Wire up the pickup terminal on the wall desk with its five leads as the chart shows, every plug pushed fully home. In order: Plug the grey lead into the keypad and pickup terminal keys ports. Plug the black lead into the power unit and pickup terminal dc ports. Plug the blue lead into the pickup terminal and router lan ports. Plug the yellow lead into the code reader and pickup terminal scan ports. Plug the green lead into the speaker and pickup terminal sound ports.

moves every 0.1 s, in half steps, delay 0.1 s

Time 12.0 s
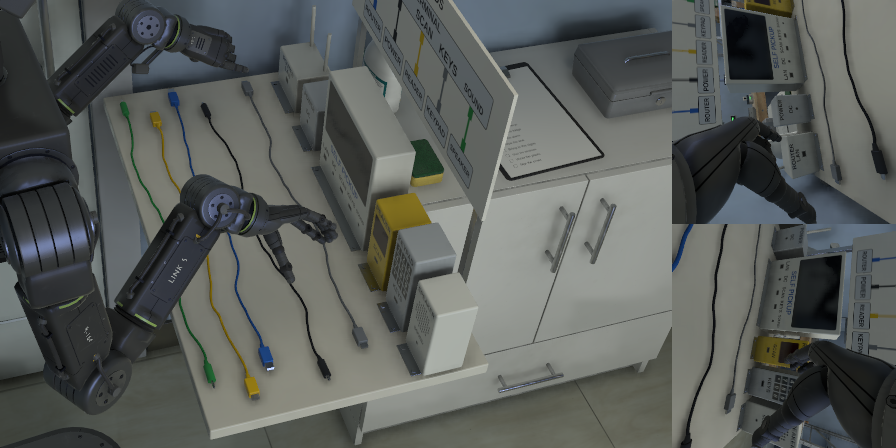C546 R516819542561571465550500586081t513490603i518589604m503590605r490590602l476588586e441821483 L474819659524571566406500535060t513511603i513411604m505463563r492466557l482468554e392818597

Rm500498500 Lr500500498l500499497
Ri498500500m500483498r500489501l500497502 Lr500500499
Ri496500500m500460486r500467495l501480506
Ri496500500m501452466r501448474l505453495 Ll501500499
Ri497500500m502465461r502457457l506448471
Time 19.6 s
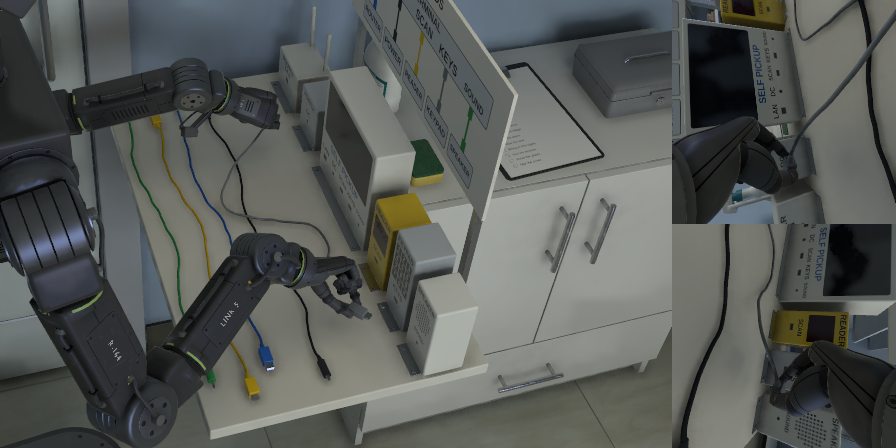C546 R535838534562571466547501588005t512528604i513553606m506538552r491536547l482535542e459817465 L498834635528570566408500538005t512473604i514448605m506462553r492464547l482465543e393814605

R486498495502452501500 L526498387499550502500
R488496497502452501500 L522504399497550501500
R488498497500450500500 L520506407498550499500
R488496499500450500500 L520508410498550499500
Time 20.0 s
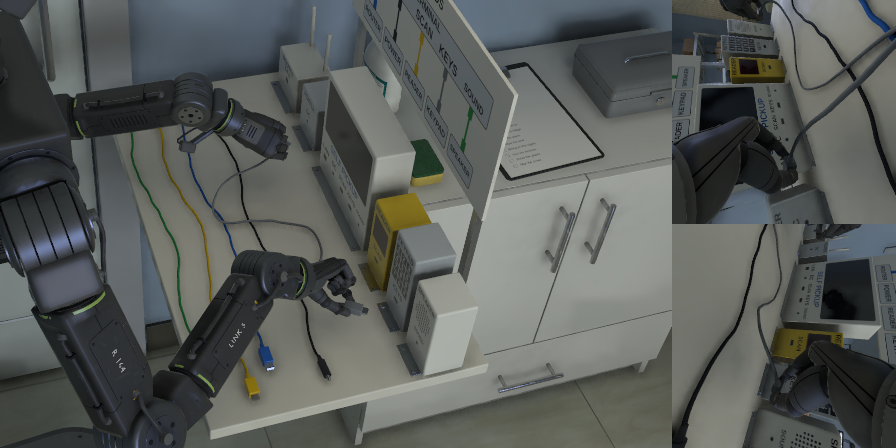C546 R533837534569571484522500597005t513528604i513553606m506538552r491536547l482535542e463812454 L503834616543570557421499561005t512473604i514448605m506462553r492464547l482465543e394814606

R489498498500450500500 L520508410498552499500
R489498498502452501500 L520508410498552499500
R491500496502452501500 L520508410500552500500
R492500497502452501500 L521510413500550500500
